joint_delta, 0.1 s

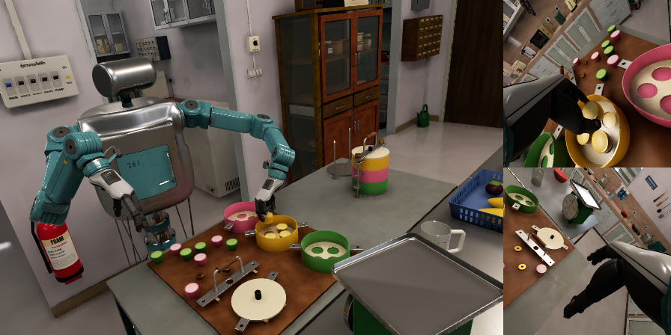R joints 66 19 -29 100 40 -105 20, 561 -141 302, 0 0 -100, 94 35 0, 96, tips 15 -12 123, 21 106 124, 4 106 125. L joints 62 60 -65 85 105 -60 -58, 495 307 100, 0 0 -100, -34 94 0, 23, tips 15 -20 124, 15 -71 125, 7 -44 63. Torso joints 325. Base. Camera 1383 -194 714, -82 43 -38, 50 86 -11

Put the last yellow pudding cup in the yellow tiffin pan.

R500500500499500500500500 L482489499483497514483485t501489498i502511498m500500500
